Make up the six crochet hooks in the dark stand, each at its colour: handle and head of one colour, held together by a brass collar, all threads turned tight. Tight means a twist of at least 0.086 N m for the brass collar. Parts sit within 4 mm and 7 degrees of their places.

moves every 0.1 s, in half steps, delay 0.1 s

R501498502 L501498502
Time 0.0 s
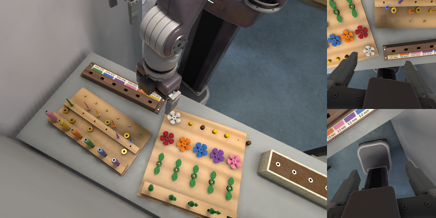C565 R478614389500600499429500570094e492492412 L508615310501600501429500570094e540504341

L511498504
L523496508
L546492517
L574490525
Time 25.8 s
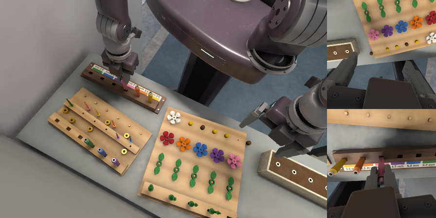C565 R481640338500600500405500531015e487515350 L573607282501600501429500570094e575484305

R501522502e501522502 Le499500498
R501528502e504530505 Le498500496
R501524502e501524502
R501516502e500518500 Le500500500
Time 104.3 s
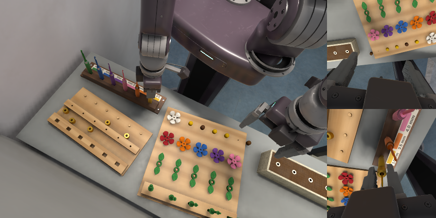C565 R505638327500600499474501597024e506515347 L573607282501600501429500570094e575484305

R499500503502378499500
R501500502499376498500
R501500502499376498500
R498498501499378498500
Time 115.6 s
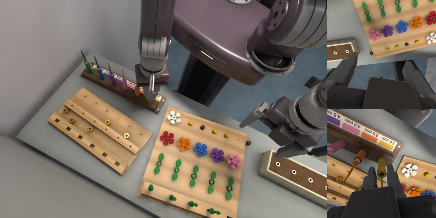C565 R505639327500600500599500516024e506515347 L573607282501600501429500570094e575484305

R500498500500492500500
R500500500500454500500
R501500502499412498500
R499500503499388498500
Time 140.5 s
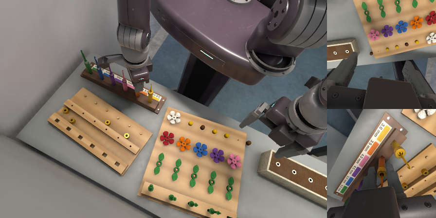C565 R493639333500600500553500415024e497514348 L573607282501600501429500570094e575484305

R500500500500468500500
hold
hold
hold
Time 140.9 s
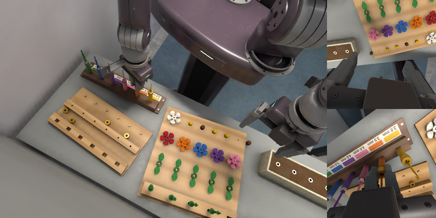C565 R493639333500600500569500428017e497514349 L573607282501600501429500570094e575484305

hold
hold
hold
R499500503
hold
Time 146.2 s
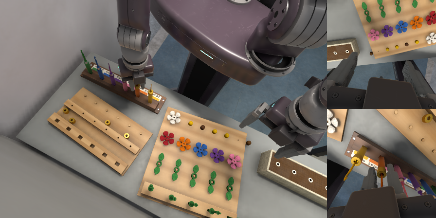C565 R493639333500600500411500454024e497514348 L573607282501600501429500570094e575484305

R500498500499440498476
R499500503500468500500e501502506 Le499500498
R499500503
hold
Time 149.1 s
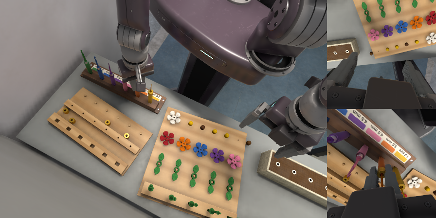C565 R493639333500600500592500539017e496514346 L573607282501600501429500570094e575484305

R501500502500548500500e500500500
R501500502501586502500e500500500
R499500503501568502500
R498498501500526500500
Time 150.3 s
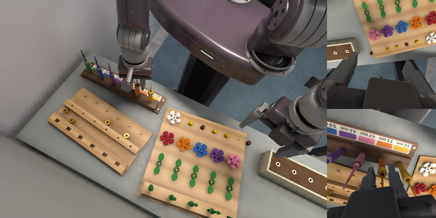C565 R493638333500600500600500506028e496513347 L573607282501600501429500570094e575484305

R501420502500424500500
R496400502499420498500
R472410495499420498500
R442440486500420500500
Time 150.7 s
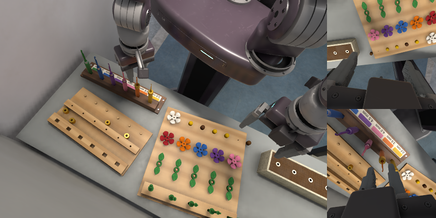C565 R491620332500600499581501559028e498499358 L573607282501600501429500570094e575484305

R414492478502420499500
R399536473502420499500
R394560471502420499500
R394566471500420500500
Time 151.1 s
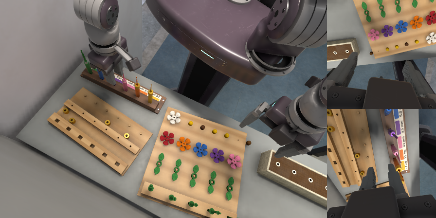C565 R471624327501600500536500593028e486505354 L573607282500600500429500570094e575484305

R395568473498420501500
R396568475498420501500
R396566475498420501500
R395566473496420502500
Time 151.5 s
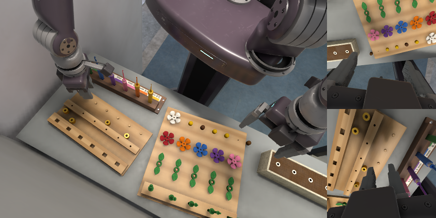C565 R450638321501600501479500598028e471521348 L573607282500600500429500570094e575484305

R399566473497420503500
R407566477499420503500
R432558483498420501500
R459548491498426501500
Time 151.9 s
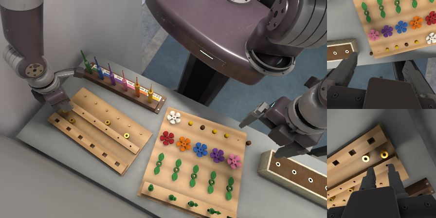C565 R431651316501600501429501570028e459538345 L573607282501600500429500570094e575484305

R483528496497452503500
R496510502
hold
hold
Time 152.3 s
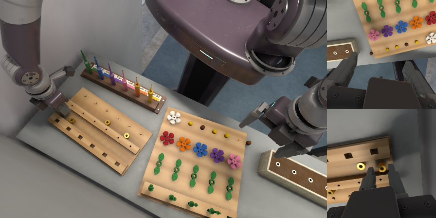C565 R429655315500600500416500554028e458542345 L573607282501600501429500570094e575484305

R499510503
R499520503
R499522503
R501518502
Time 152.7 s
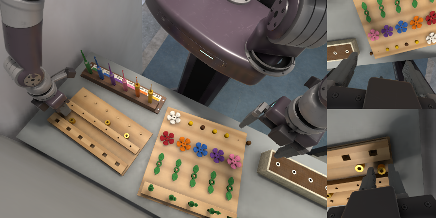C565 R429658315500600500416500554028e457545344 L573607282501600501429500570094e575484305

R501514502500500500500
R503512501
hold
hold
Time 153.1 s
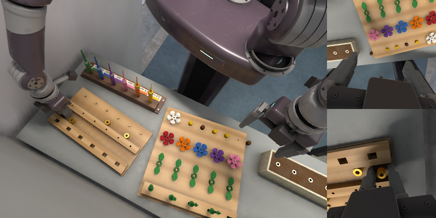C565 R429661315500600500416500554028e457547344 L573607282501600501429500570094e575484305

hold
R501498502500500500472
hold
hold
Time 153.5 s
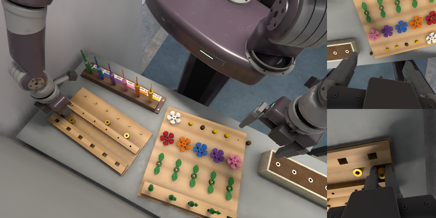C565 R429661315500600500416500554017e457547344 L573607282501600501429500570094e575484305

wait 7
R501476502
R503452503500494500500
R509428505500458500500
R517416508499420498500
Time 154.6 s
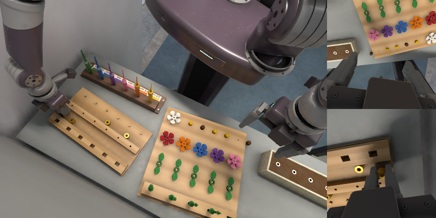C565 R429655316500600500413500550017e459539345 L573607282501600501429500570094e575484305

R530414515499400498500
R549422523502396499500
R563434530502396499500
R572444532501394497500
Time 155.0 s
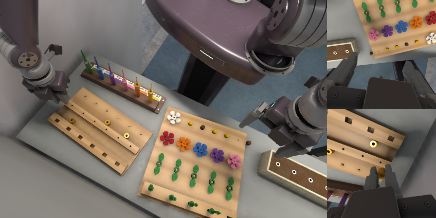C565 R437638319499600500402499482017e466522349 L573607282501600501429500570094e575484305

R578454534501394497500
R581460537501394497500
R582464539499396498500
R582464539499396498500
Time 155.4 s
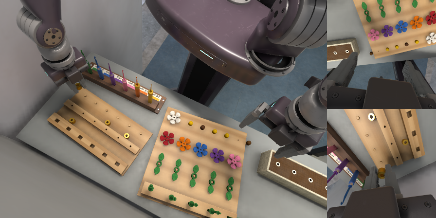C565 R453629326500600500440500420017e476510354 L573607282501600501429500570094e575484305

R583466541499394498500
R585466540501394497500
R584466538501394497500
R579470538501394497500
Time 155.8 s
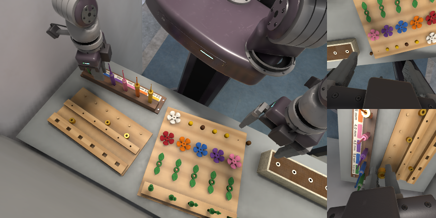C565 R470622334500600500511500401017e488501360 L573607282501600501429500570094e575484305

R565488531499396498500
R547502523499402498500
R525506513499436498500
hold
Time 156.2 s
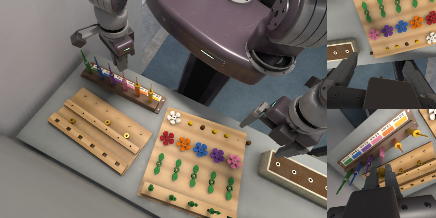C565 R482620339500600500573500432017e493498363 L573607282501600501429500570094e575484305

R500500500500496500500
hold
hold
R500502500
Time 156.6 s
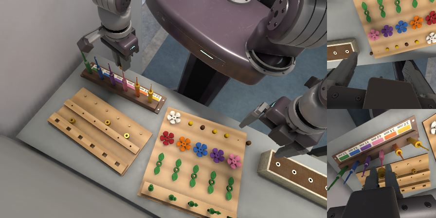C565 R482620339500600500576500435017e493499362 L573607282501600501429500570094e575484305

R497504499500502500500
R497508499
R498512501
R501518502
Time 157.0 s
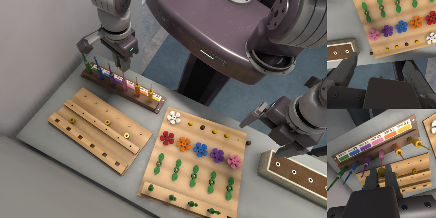C565 R482622339500600500576500435017e493500361 L573607282501600501429500570094e575484305

R501522502
R501534502
R501546502
R501550502
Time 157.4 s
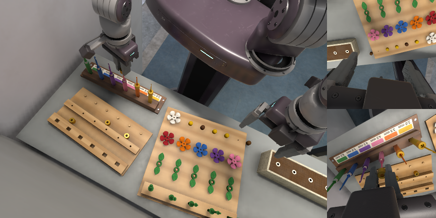C565 R482628339500600500576500435017e490505356 L573607282501600500429500570094e575484305

R499544503
R499532503
R501522502
R501514502
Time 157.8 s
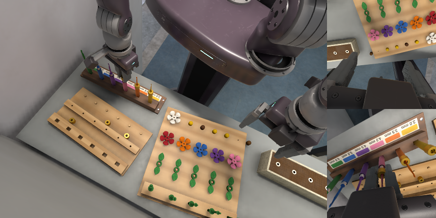C565 R482637339500600500576500435017e488512351 L573607282501600501429500570094e575484305

R501510502
R501506502
hold
hold
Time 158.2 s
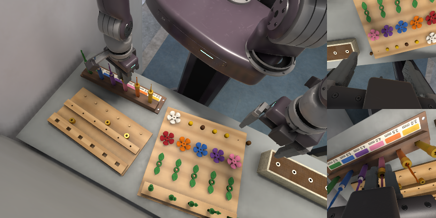C565 R482638339500600500576500435017e488513351 L573607282501600501429500570094e575484305

hold
hold
hold
R502502499500548500500
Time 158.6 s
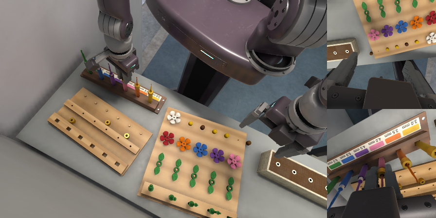C565 R482638339500600500576500435017e488513351 L573607282501600501429500570094e575484305

R502502499500596500500e500502496
R501502497502618499500e500502496
R501502497500620500500
R501502497500620500500e499502492
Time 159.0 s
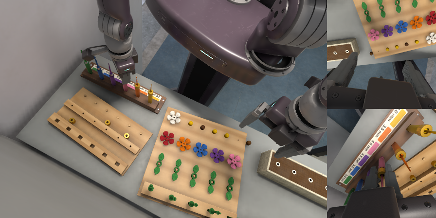C565 R482638338500600500521500402017e487513350 L573607282501600501429500570094e575484305

R501502497501622502500e499502494
R498502496502622499500e504506505 Le498500496
R498504496500622500500e503506507
R497504499500622500500e501506502
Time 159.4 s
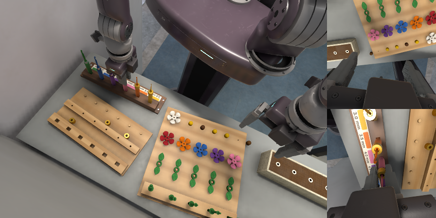C565 R482638337500600500440500420017e487513350 L573607282501600501429500570094e575484305

R497504499501620502500e499504498
R497504499500620500500
R496502502500622500500e497504497
R497502503500622500500
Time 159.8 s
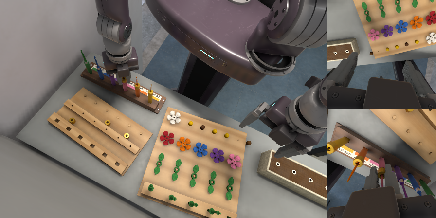C565 R481638337500600500400500494017e487513350 L573607282501600500429500570094e575484305

R497502503500622500500e496502495
R497504503502620499500e497504497
R497504503502620499500
R498502505501622502500e498504501 Le499500498
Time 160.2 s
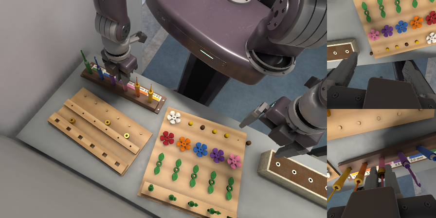C565 R480638337500600500439500579017e486513349 L573607282501600501429500570094e575484305

R498502505501622502500
R501502506500622500500e501502506
R501502506500620500500e498502501
R501502506501620502500e499504498
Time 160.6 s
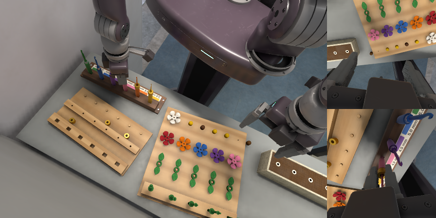C565 R480638338500600500510500599017e486513350 L573607282501600501429500570094e575484305

R502502506501622502500
R504502505501622502500
R504502505500622500500
R503502503502620499500
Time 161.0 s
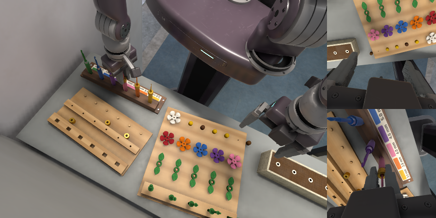C565 R481639339500600499582501557017e485512348 L573607282501600501429500570094e575484304

R503502503502616499500
R503502503500592500500
R503502503500564500510
R503502501502534499507
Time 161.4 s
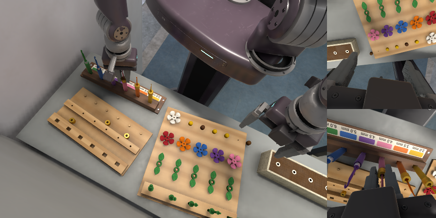C565 R481639339500600499599500488017e485512348 L573607282501600501429500570094e575484304

hold
R500500500
R501498502498492501500
R500496500498450501500
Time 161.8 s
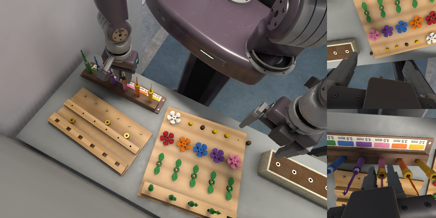C565 R481639339500600500598500479024e485513347 L573607281501600501429500570094e575484304

R498496496500406500500
R498498496499382498500
R500498500499378498500
R499498503499380498500e496498495 Le501500502
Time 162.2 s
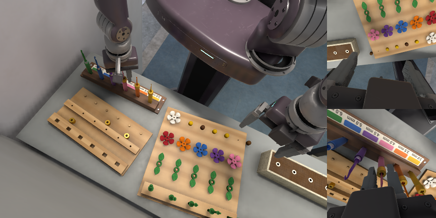C565 R481639338500600500590500544024e485512347 L573607281501600501429500570094e575484304

R501498502500382500500
R501500502499382498500
R501500502499380498500
R499498503499380498500
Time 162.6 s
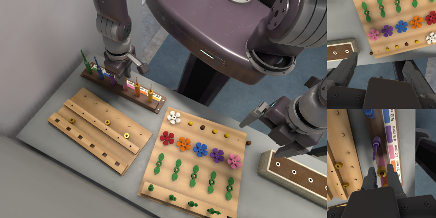C565 R481639338500600500524500597024e484512345 L573607282501600501429500570094e575484305

R499498503499380498500
R501500502500378500500
R501500502500378500500
R501498502497378499500
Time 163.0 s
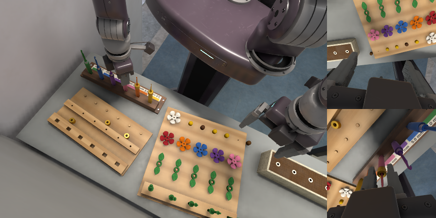C565 R481639338500600500440500580024e485512346 L573607282501600501429500570094e575484305

R501498502499380498500
R499498503500378500500
R498500501500378500500
R500500500499378498500
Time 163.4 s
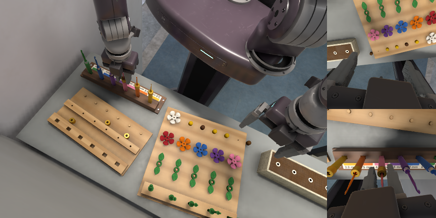C565 R481638338500600500400500504024e485512346 L573607282501600501429500570094e575484305

R501500502499380498500
R501498502499380498500
R501498502500378500500
R501498502498378501500
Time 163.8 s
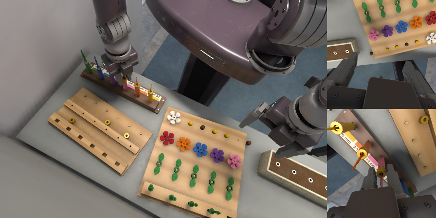C565 R481639338501600500433501426024e485512346 L573607282501600501429500570094e575484305

R500498500497378499500
R499498503499378498500
R499500503500382500500
R501500502500406500500
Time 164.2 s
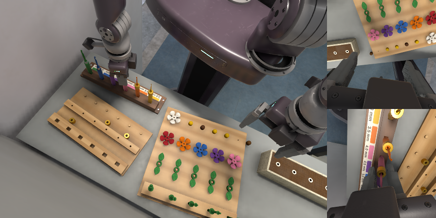C565 R481638338500600500516500401024e485512346 L573607282501600501429500570094e575484305

R501500502500436500476
R501498502500468500500
hold
R501498502499498498500
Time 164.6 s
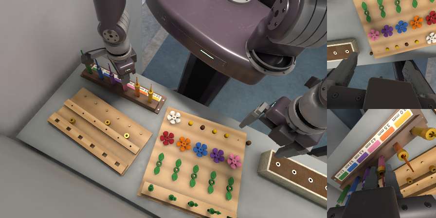C565 R481639338500600500554500416017e485512346 L573607282501600501429500570094e575484305

hold
hold
hold
hold
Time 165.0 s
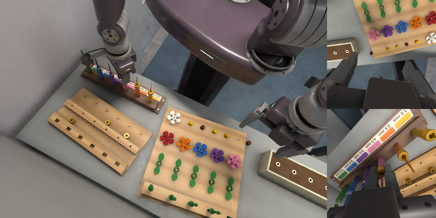C565 R481639338501600500554500416017e484512346 L573607282501600501429500570094e575484305

hold
hold
R501500502501550502500
R501500502501600502500
R501500502501620502500
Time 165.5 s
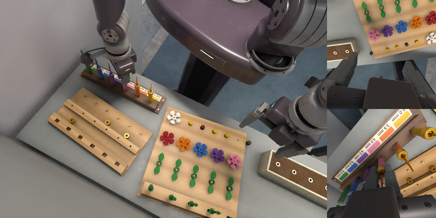C565 R481639338500600500533500406017e485512346 L573607282501600501429500570094e575484305

R499498503500622500500
R499498503500622500500
R501500502501622502500
R501500502501622502500
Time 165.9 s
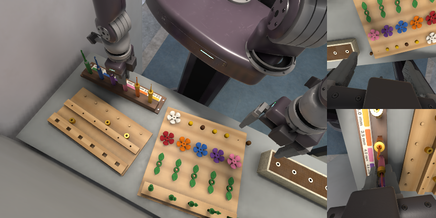C565 R481639338500600500448500415017e485512346 L573607282501600501429500570094e575484305

R501498502501622502500
R501498502500620500500
R501500502500620500500
R501500502500622500500
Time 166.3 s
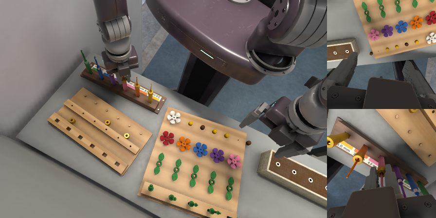C565 R481639338500600500401500486017e485512346 L573607282501600501429500570094e575484305

R502500504500622500500
R502498504500622500500
R501498502500622500500
R501500502500622500500
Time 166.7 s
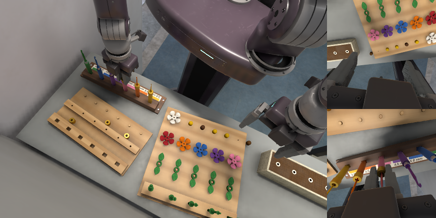C565 R481639338500600500427500569017e485512346 L573607282501600501429500570094e575484305

R501500502500620500500
R502500504501612502500e500502500 Le499500498
R502500504500602500500
R502500504500602500500
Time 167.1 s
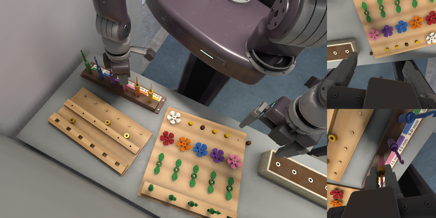C565 R481639338500600500503500600017e485513346 L573607281501600500429500570094e575484305

R501500502500612500500
R501498502501618502500
R501498502501620502500
R501500502500622500500
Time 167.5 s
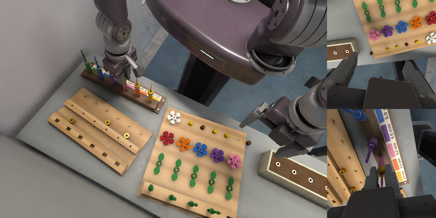C565 R481639338500600500575500566017e485512346 L573607282501600500429500570094e575484305

R501500502500622500500
R501498502500606500500
R501498502500576500500
R501498502500546500510
